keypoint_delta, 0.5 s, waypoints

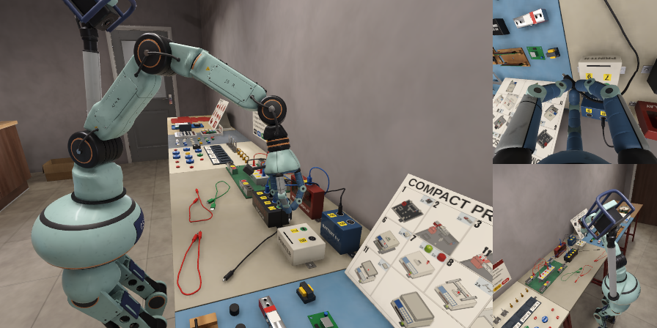R 107 327 599, 16 94 -28, 37 21 91, 6, tips 0 -14 147, 10 4 145, -8 4 145. Base. Camera 499, 0 33 94, 100 1 0

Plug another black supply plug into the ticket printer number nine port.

R510494452533510618534486603t500500500i495500498m505498497 B500500500
